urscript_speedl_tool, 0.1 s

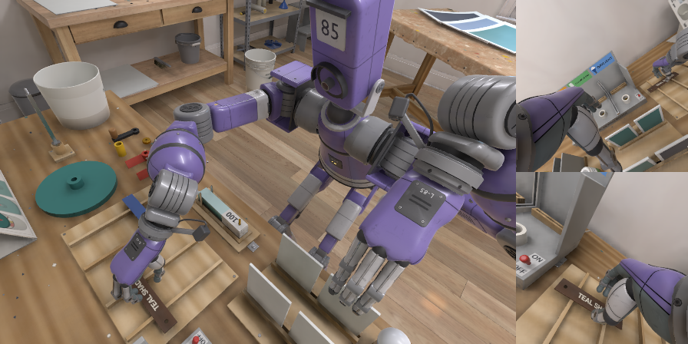R -189 576 234, -1 100 -1, -70 -1 -71, 32, tips 15 23 125, 24 70 125, 7 70 125, -10 40 66. L 163 334 179, 0 100 0, 69 0 72, 96, tips 15 12 123, 21 -106 124, 4 -106 125, -13 -107 122. Base. Camera 632, 5 71 71, 100 -7 0

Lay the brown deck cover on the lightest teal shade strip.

speedl(in_tool([0.008, 0.011, 0.040, 0.00, 0.00, 0.00]), a=5) # right
rq_move(169) # right
set_thumb([0.000, 0.000, 0.000]) # right
set_index([0.000, 0.000, 0.000]) # right
set_middle([0.000, 0.000, 0.000]) # right
set_ring([0.000, 0.000, 0.000]) # right
speedl(in_tool([0.000, 0.000, 0.000, 0.00, 0.00, 0.00]), a=5) # left
rq_move(0) # left
set_thumb([0.000, 0.000, 0.000]) # left
set_index([0.000, 0.000, 0.000]) # left
set_middle([0.000, 0.000, 0.000]) # left
set_ring([0.000, 0.000, 0.000]) # left
set_base([0.000, 0.000, 0.00])
